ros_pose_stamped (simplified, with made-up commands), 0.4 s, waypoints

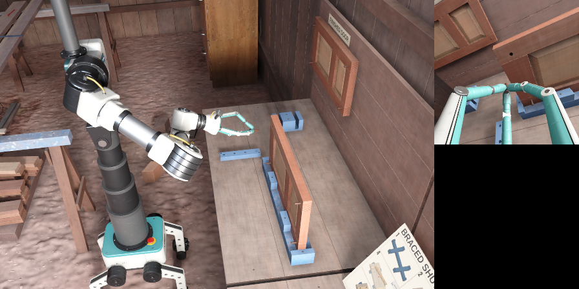R 586 -26 994, 92 11 -37, -23 -61 -76, 3, tips 0 -8 199, 6 4 199, -7 4 199. Base. Camera 379 -1345 1972, 4 79 -62, 99 -9 -5
pose: {position: {x: 0.5864, y: -0.0261, z: 0.9935}, orientation: {x: -0.756, y: 0.337, z: -0.481, w: 0.288}}
gripper: {position: 0.0027}
thumb: {thumb_x: 0.0000, thumb_y: -0.0076, thumb_z: 0.1985}
index: {index_x: 0.0065, index_y: 0.0037, index_z: 0.1993}
middle: {middle_x: -0.0070, middle_y: 0.0042, middle_z: 0.1990}
base: {forward: 0.0000, left: 0.0000, turn_left: 0.000}

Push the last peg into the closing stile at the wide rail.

pose: {position: {x: 0.6032, y: -0.0535, z: 1.0201}, orientation: {x: -0.664, y: 0.303, z: -0.613, w: 0.302}}
gripper: {position: 0.0000}
thumb: {thumb_x: 0.0000, thumb_y: 0.0021, thumb_z: 0.1947}
index: {index_x: -0.0076, index_y: -0.0041, index_z: 0.1930}
middle: {middle_x: 0.0063, middle_y: -0.0035, middle_z: 0.1928}
base: {forward: 0.0000, left: 0.0001, turn_left: 0.000}
